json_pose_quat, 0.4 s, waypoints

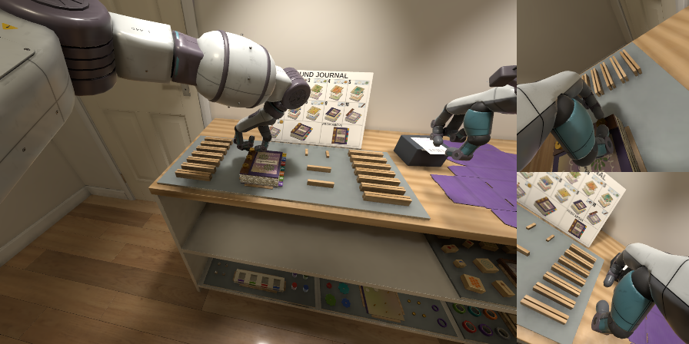R 741 -352 172, 0 0 -100, 100 0 0, 16, tips 24 33 133, 26 84 136, 9 54 93. L 837 148 56, 0 1 -100, 7 -100 -1, 5, tips 25 -38 133, 27 -72 135, 9 -55 85. Base. Camera 265 16 415, 78 15 -61, 18 -98 0
{"right": {"position": [0.741, -0.352, 0.172], "rotation": [0.001, 0.709, 0.705, -0.001], "gripper": 0.016, "thumb": [0.024, 0.033, 0.133], "index": [0.026, 0.084, 0.136], "middle": [0.009, 0.054, 0.093]}, "left": {"position": [0.837, 0.148, 0.056], "rotation": [0.003, -0.999, -0.035, -0.002], "gripper": 0.005, "thumb": [0.025, -0.038, 0.133], "index": [0.027, -0.072, 0.135], "middle": [0.009, -0.055, 0.085]}, "base": [0.000, 0.000, 0.000]}

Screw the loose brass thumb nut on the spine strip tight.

{"right": {"position": [0.741, -0.351, 0.172], "rotation": [0.000, 0.709, 0.705, -0.002], "gripper": 0.017, "thumb": [0.024, 0.032, 0.133]}, "left": {"position": [0.837, 0.150, 0.056], "rotation": [0.004, -0.994, 0.110, -0.002], "gripper": 0.000, "thumb": [0.026, -0.052, 0.127], "index": [0.029, -0.060, 0.128], "middle": [0.009, -0.055, 0.080]}}
